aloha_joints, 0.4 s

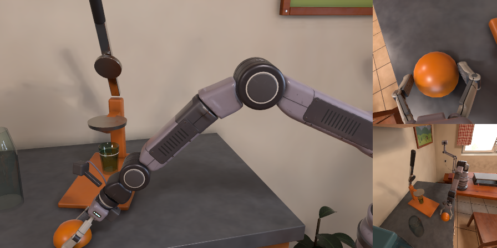R joints -30 60 75 -1 2 1, 589 343 14, 59 34 -73, 50 -87 -1, 76. Camera 78 765 478, 47 -82 -33, -86 -50 1
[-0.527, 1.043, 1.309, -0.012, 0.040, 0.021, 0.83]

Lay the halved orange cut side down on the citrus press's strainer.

[-0.524, 1.031, 1.310, 0.085, 0.052, -0.078, 0.75]
